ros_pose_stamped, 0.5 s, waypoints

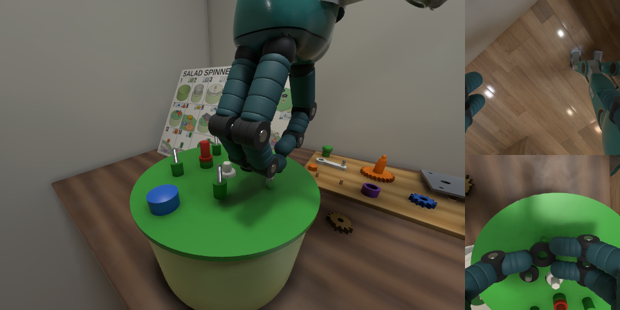R 322 -95 145, -1 0 -100, -52 85 0, 14, tips 0 -17 129, 12 14 131, -12 14 131. L 233 419 302, 1 0 -100, -1 -100 0, 112, tips 0 65 146, 12 -64 147, -12 -64 147. Base. Head -14 24. Camera 198 -22 215, 89 -22 -41, -24 -97 0
right_pose: {position: {x: 0.3223, y: -0.0952, z: 0.1454}, orientation: {x: 0.271, y: -0.963, z: -0.001, w: 0.003}}
right_gripper: {position: 0.0143}
right_thumb: {thumb_x: 0.0000, thumb_y: -0.0174, thumb_z: 0.1292}
right_index: {index_x: 0.0115, index_y: 0.0138, index_z: 0.1309}
right_middle: {middle_x: -0.0115, middle_y: 0.0141, middle_z: 0.1308}
left_pose: {position: {x: 0.2334, y: 0.4192, z: 0.3020}, orientation: {x: -1.000, y: 0.004, z: -0.007, w: 0.002}}
left_gripper: {position: 0.1124}
left_thumb: {thumb_x: 0.0000, thumb_y: 0.0655, thumb_z: 0.1458}
left_index: {index_x: 0.0115, index_y: -0.0639, index_z: 0.1469}
left_middle: {middle_x: -0.0115, middle_y: -0.0641, middle_z: 0.1468}
base: {forward: 0.0000, left: 0.0000, turn_left: 0.000}
head: {pan: -0.244, tilt: 0.421}

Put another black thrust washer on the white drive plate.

right_pose: {position: {x: 0.3214, y: -0.0942, z: 0.1329}, orientation: {x: 0.270, y: -0.963, z: 0.002, w: 0.005}}
right_gripper: {position: 0.0000}
right_thumb: {thumb_x: 0.0000, thumb_y: -0.0150, thumb_z: 0.1276}
right_index: {index_x: 0.0115, index_y: 0.0110, index_z: 0.1296}
right_middle: {middle_x: -0.0115, middle_y: 0.0112, middle_z: 0.1296}
left_pose: {position: {x: 0.2332, y: 0.4192, z: 0.3019}, orientation: {x: -1.000, y: 0.004, z: -0.007, w: 0.002}}
left_thumb: {thumb_x: 0.0000, thumb_y: 0.0664, thumb_z: 0.1460}
left_index: {index_x: 0.0115, index_y: -0.0643, index_z: 0.1471}
left_middle: {middle_x: -0.0115, middle_y: -0.0645, middle_z: 0.1469}
base: {forward: -0.0001, left: 0.0000, turn_left: 0.000}
